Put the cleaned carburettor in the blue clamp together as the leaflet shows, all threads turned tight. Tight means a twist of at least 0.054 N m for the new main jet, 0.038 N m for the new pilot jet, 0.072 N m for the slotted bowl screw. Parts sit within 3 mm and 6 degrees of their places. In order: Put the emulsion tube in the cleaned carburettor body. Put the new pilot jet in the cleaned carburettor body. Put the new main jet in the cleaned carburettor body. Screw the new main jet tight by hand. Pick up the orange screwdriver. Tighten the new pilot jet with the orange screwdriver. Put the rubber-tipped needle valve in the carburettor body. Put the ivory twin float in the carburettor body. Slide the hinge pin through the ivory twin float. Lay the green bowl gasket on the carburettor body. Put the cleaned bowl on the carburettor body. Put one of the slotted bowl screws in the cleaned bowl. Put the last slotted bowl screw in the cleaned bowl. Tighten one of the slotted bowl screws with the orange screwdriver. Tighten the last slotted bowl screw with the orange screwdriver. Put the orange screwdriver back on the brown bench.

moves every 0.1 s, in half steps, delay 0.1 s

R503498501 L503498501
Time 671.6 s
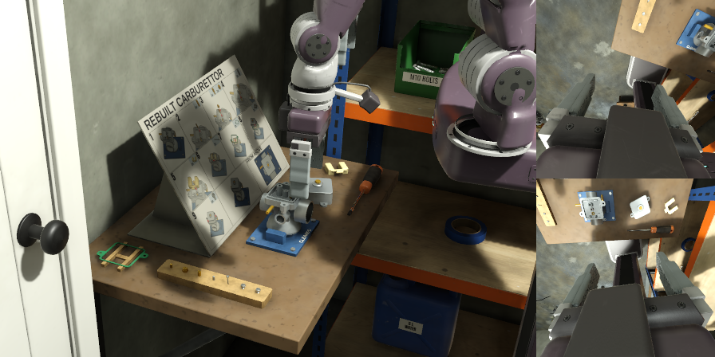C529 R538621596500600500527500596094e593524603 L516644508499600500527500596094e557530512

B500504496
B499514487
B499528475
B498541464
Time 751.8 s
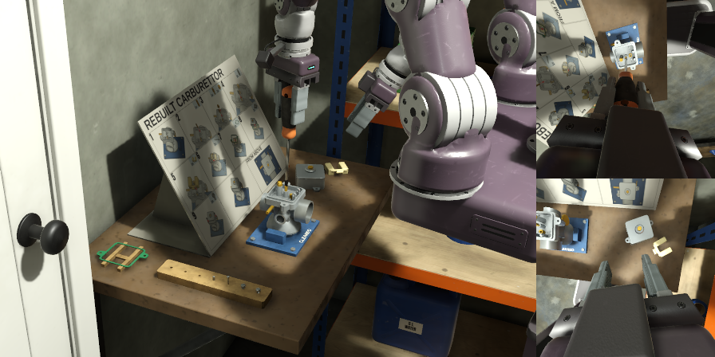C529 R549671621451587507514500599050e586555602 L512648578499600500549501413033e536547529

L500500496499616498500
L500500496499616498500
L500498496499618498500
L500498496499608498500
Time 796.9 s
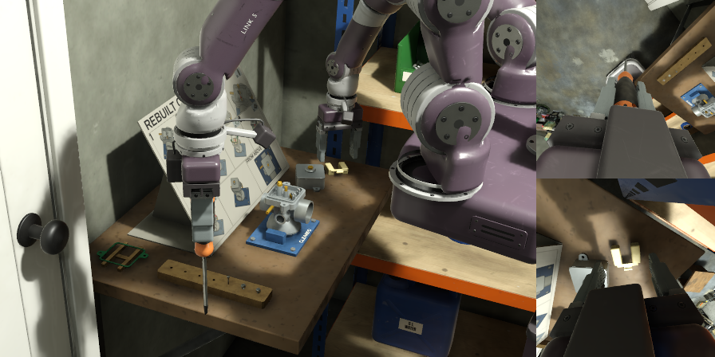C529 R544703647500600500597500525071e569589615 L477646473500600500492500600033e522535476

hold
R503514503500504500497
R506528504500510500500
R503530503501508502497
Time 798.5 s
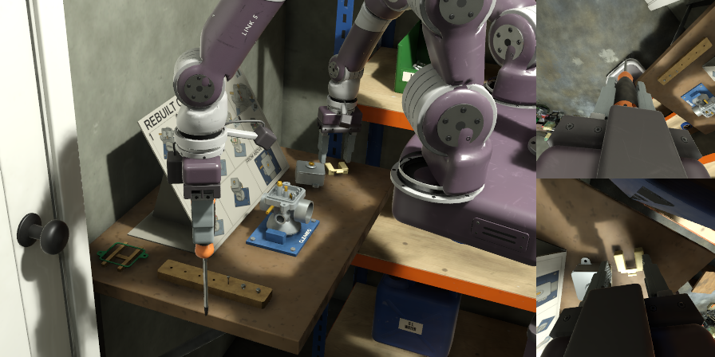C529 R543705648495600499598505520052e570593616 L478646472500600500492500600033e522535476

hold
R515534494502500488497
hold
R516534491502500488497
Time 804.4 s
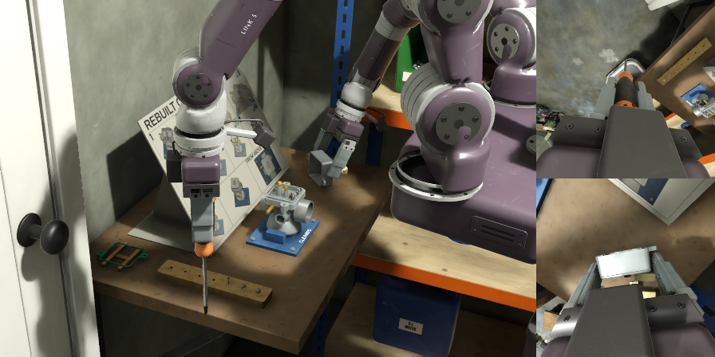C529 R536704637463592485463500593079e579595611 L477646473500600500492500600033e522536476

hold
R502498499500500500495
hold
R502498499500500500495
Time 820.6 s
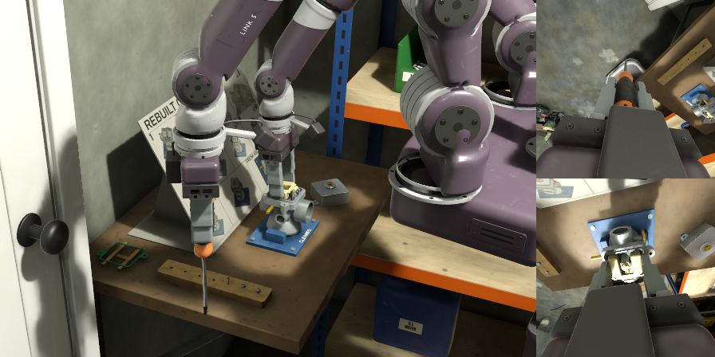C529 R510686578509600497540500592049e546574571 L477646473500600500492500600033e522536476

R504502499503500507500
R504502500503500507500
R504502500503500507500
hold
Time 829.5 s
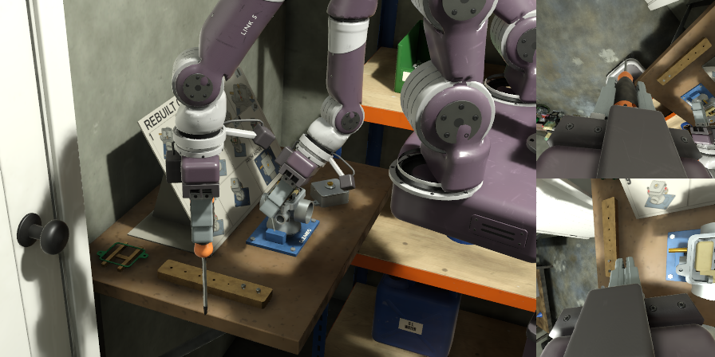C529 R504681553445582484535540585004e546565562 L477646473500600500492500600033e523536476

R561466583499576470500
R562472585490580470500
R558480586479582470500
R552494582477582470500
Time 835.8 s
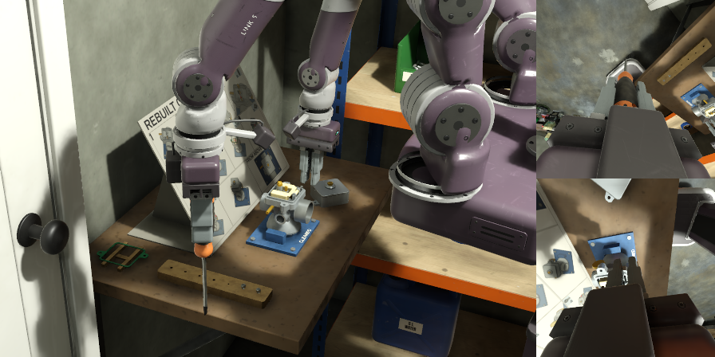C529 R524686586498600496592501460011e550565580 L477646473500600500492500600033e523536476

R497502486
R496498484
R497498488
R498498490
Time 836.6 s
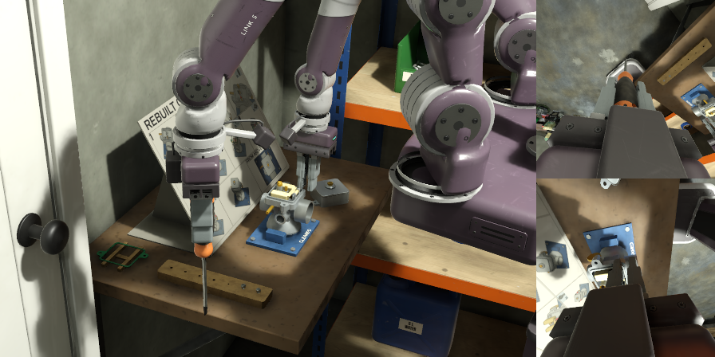C529 R522687581497600495592500460011e548566577 L477646473500600500492500600033e523536476

R501498497
hold
hold
hold
R504486505
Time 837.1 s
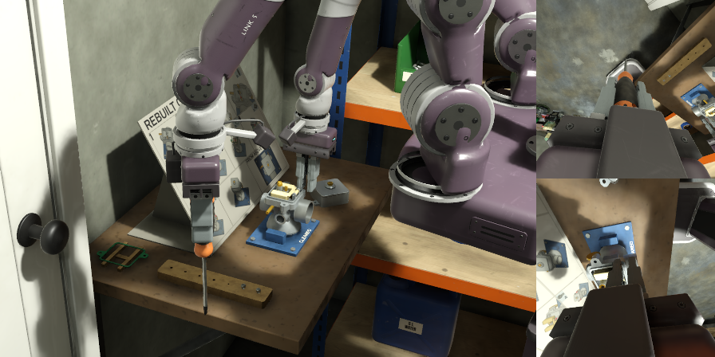C529 R522687580497600495592500460011e548566576 L477646473500600500492500600033e523536476

R506472509
R506458509
R506452504
R503466503
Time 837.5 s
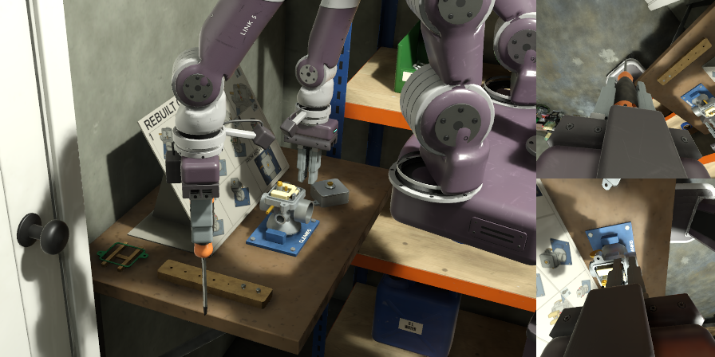C529 R523682582497600495592501460011e551561576 L477646473500600500492500600033e523536476

hold
hold
hold
hold
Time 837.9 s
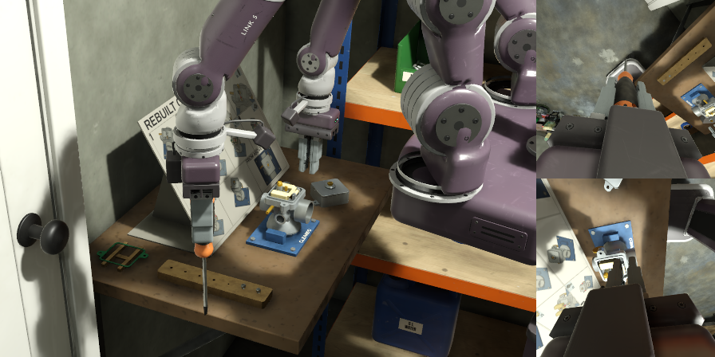C529 R523678582497600495592500460011e553558576 L477646473500600500492500600033e523536476

R506498500
R509498501 B502501501
R512498504500502500500 B503502502
R515500505 B504503503
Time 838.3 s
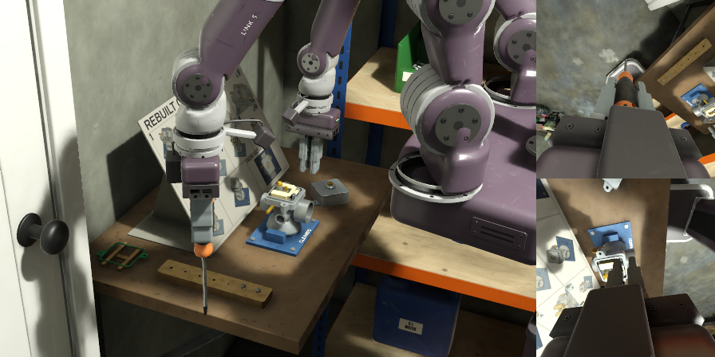C529 R523677582497600495592501460011e552558576 L477646472500600500492500600033e522536476

R517500504 B505504504
R521498504500502500500 B507504505
R526498505 B508505505
R530498505500502500500 B508506505
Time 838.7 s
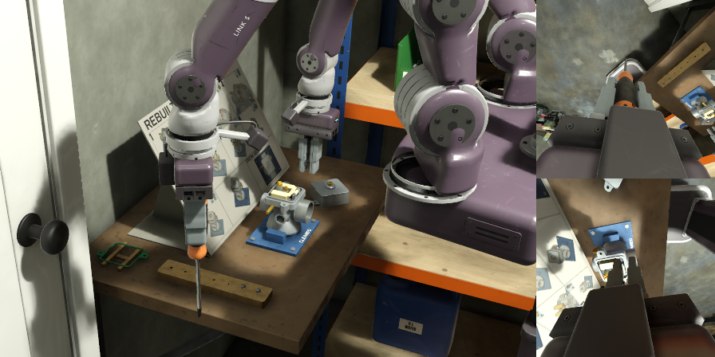C529 R523677582498600495592500460011e549557577 L474646471500600500490500600033e519536475

R533498506500504500500 B509506506
R535498507 B510506507
R536500509500502500500 B511507508
R538500509500504500500 B512508508
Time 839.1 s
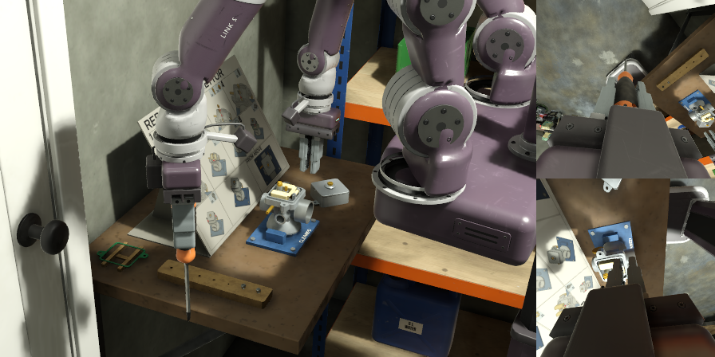C529 R523677582497600495592500460011e546555578 L470646468500600500488500599033e515536473

R540498508 B513508509
R542498509499504498500 B513509509
R544498508 B513509509
R546498507500504500500 B513509509
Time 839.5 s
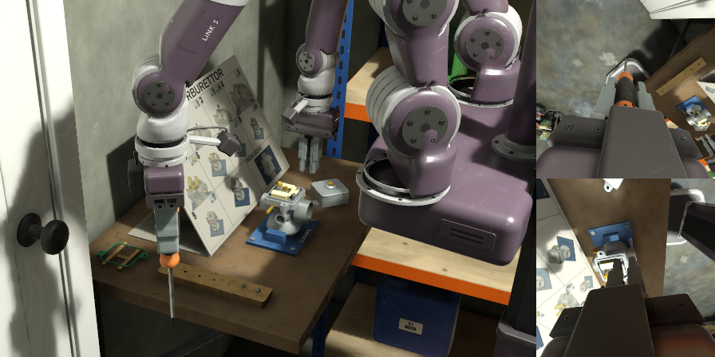C529 R523677582498600495592500460011e543554578 L465646465500600500486500599033e510536471

R545500510500504500500 B513509509
R546500512500504500500 B513509510
R545498510502504499500 B514509510
R544498508502504499500 B514509509
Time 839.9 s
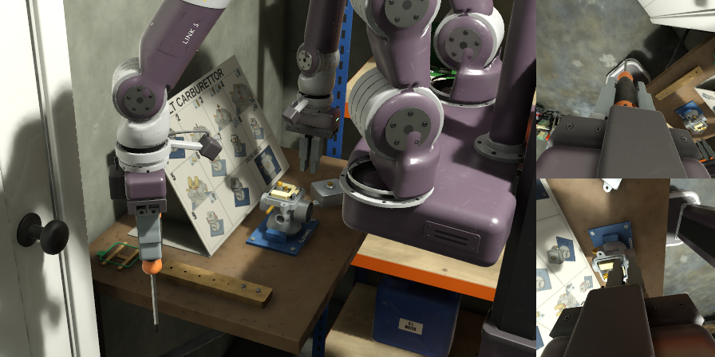C529 R523677582497600495592500460011e540553579 L460646461500600500483500599033e504536469

R542500509 B513509509
R542500509500504500500 B512508509
R542500507 B512508508
R540500508499502498500 B512508508
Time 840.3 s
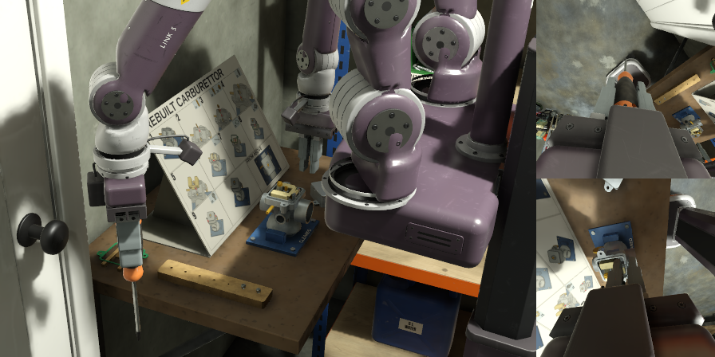C529 R523677582497600495592501460011e538553578 L453646457500600500480500598033e497536465

R537500507499504498500 B511507508
R533500506 B510507507
R531498507500502500500 B509506506
R530498505500502500500 B509506506
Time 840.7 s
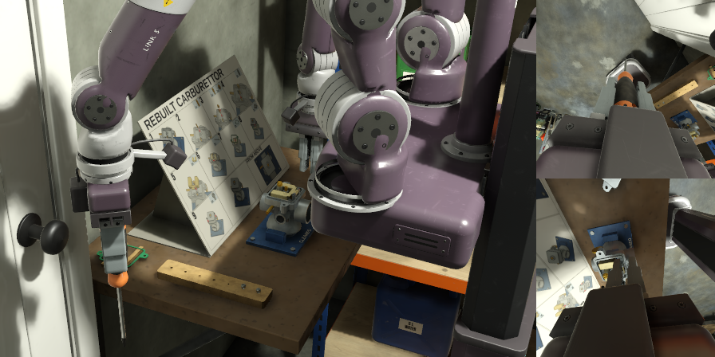C529 R523678582498600495592500460011e537553577 L448646453500600500478500598033e493536463

R526500505500502500500 B508505505
R521500504502502499500 B506504504
R519498505 B505503504
R517498504500502500500 B504503503
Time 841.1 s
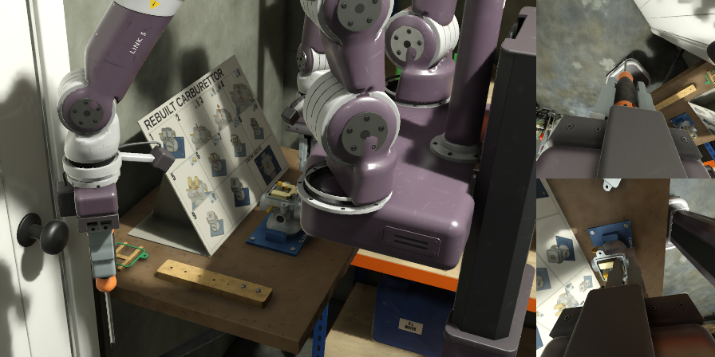C529 R523677582498600495592500460011e536552577 L446646451500600500476500597033e490536461

R512500502 B503502502
R507500501
hold
hold
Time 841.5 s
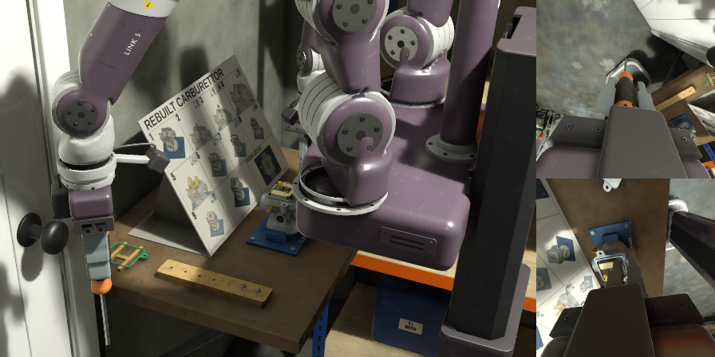C529 R523677582498600495592500460011e536553577 L445646450500600500476500597033e489536461

hold
hold
R499498498500498500540
R487496484500488500540
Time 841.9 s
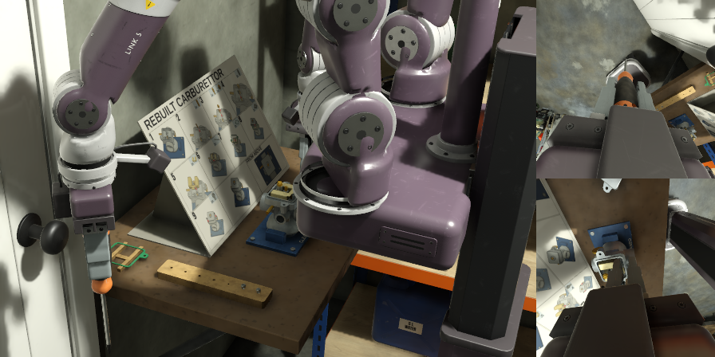C529 R523677582498600495592500460011e536553577 L445646450500600500476500597033e489536461

R472494468502474499540
R456492449502462499536
R441490433500452500500
R434488427501452502500
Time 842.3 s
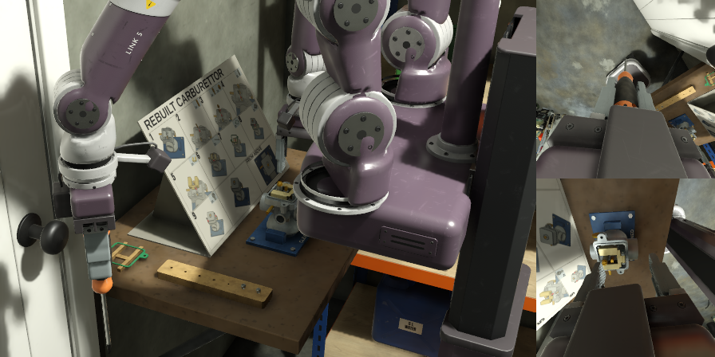C529 R517676575499600496597500477084e529551572 L445646450500600500476500597033e489536461

R434488427501454502500
R435490434500460500500
R435492440500464500500
R437496445499458503500
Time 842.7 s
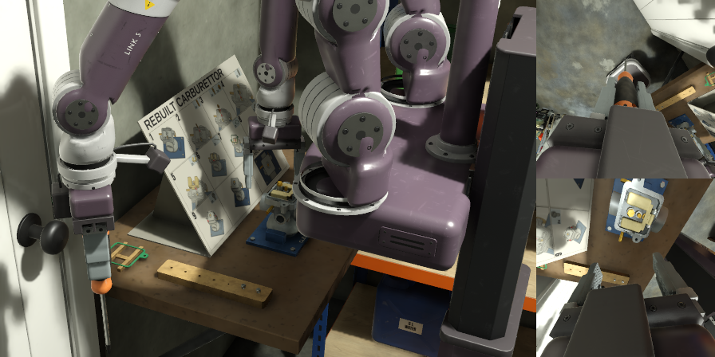C529 R503675559501600498599499511083e514549560 L445646450500600500476500597033e489536461

R438500454499446503500
R436502459499432503500
R431508461499422503500
R422518467501420502500
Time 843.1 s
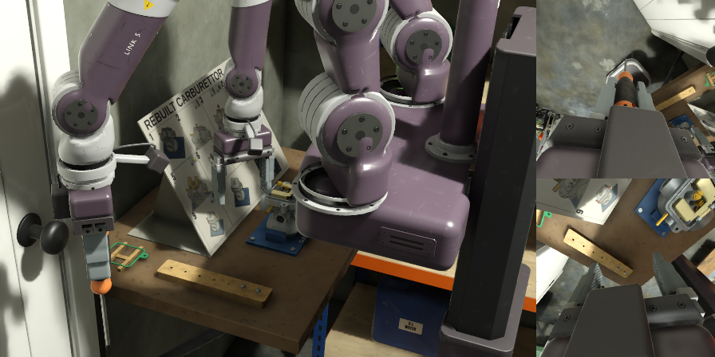C529 R487675547501600499582500557083e505553549 L445646450500600500476500597033e489536461

R413526472501424502500
R413532483499438503500
R413538492499452503500
R413544503499468503500
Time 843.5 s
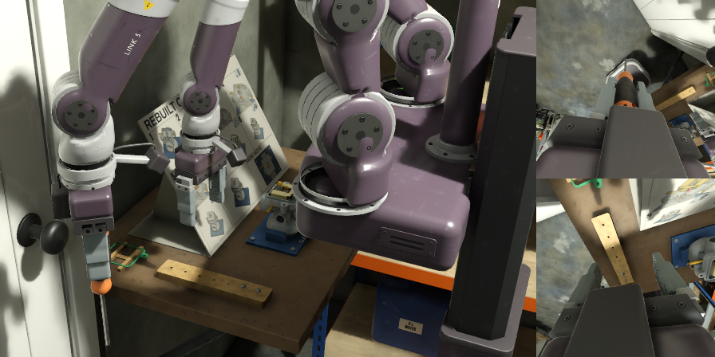C529 R470680542501600500546500589083e499561547 L445646450500600500476500597033e489536461

R415548513499482503500
R420550521501496502500
R422554527501504502500
R423554529500508504500
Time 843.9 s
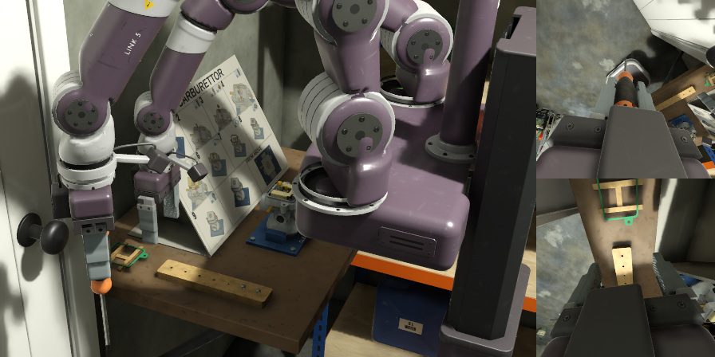C529 R450691544501600500531500595083e490578548 L445646450500600500476500597033e489536461

R426552530500508504500
R441544526501508502500
R458532519
R478516511
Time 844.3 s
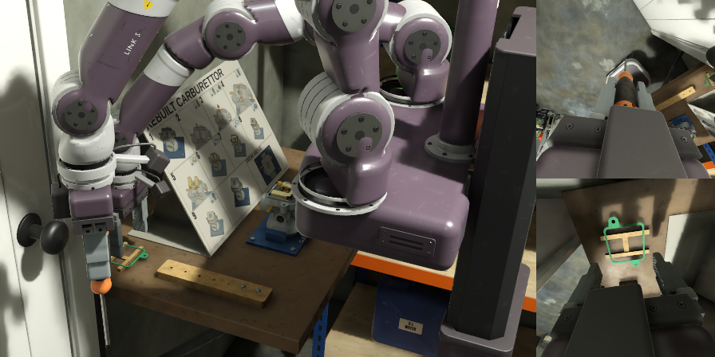C529 R433703550501600500536499593083e485602553 L445646450500600500476500597033e489536461

hold
hold
hold
R504512505499504503497
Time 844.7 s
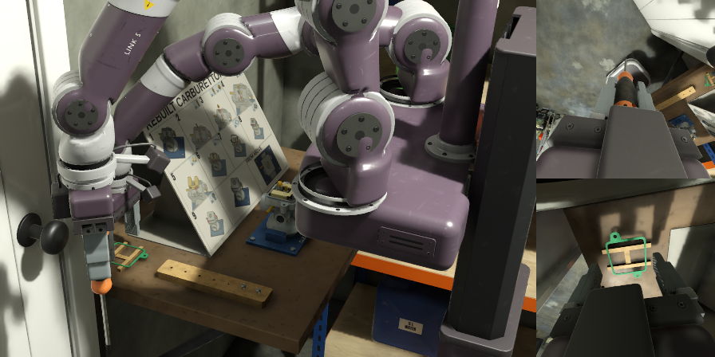C529 R431704551500600500536500593083e485603553 L445646450500600500476500597033e489536461

R507524506498508501496
R507526506500506500500
R503520503501502502497
R503510501
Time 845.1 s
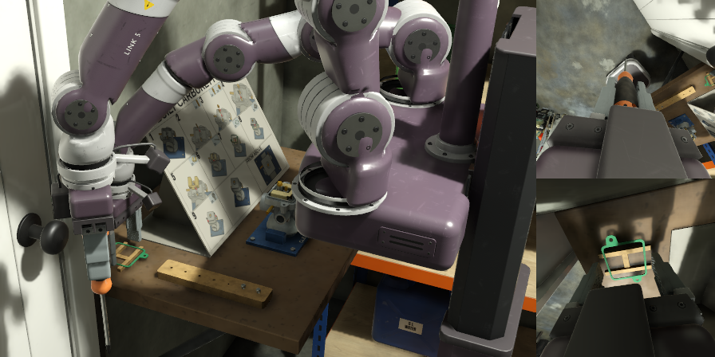C529 R432709552500600500540500592076e485608554 L445646450500600500476500597033e489536461

R503502501500500500497
hold
R503498501500500500497
hold
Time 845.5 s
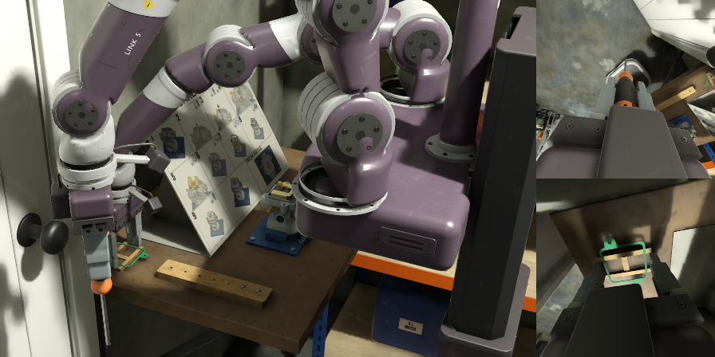C529 R432710552500600500540500592073e485609554 L445646450500600500476500597033e489536461

R503498501500500500497
hold
R502498499501500502497
hold
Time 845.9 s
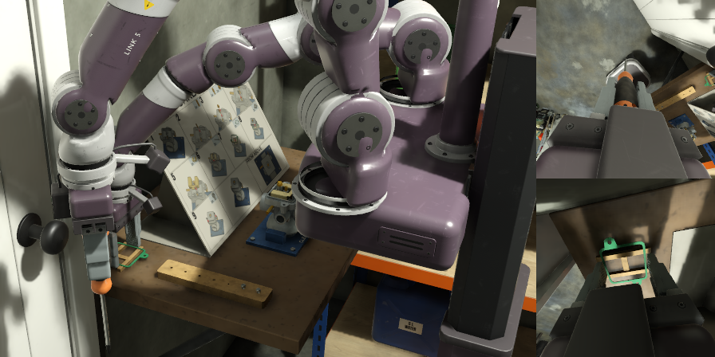C529 R432710552500600500540500592065e485609553 L445646450500600500476500597033e489536461

hold
hold
R503488501
R506474500
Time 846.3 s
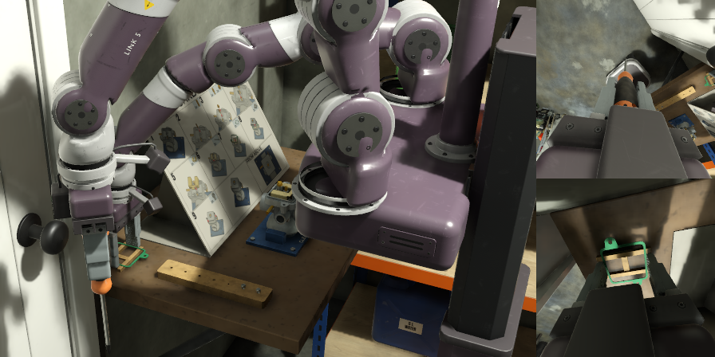C529 R432709552499600501540500592065e485607553 L445646450500600500476500597033e489536461

R523456493498498501500
R545444484500496500500
R566440478499494498500
R579440472499492498500
